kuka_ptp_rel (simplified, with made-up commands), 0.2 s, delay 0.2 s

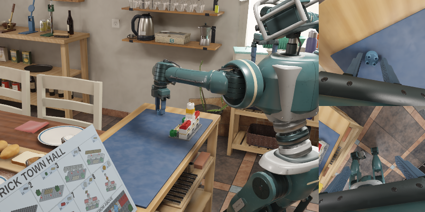R joints 131 43 -94 116 -52 98 -104, 323 -141 317, 0 0 -100, 0 -100 0, 110. L joints 89 32 -104 61 -83 77 -60, 589 253 32, 0 0 -100, -100 -2 0, 45. Torso joints 380. Base. Camera -1013 1104 722, 83 -44 -35, -46 -89 2

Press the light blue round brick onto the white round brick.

L: PTP_REL {A1 -0.02, A2 -0.05, A3 0.01, A4 -0.21, A5 0.05, A6 0.08, A7 -0.12}
L: GRIP(0.4)
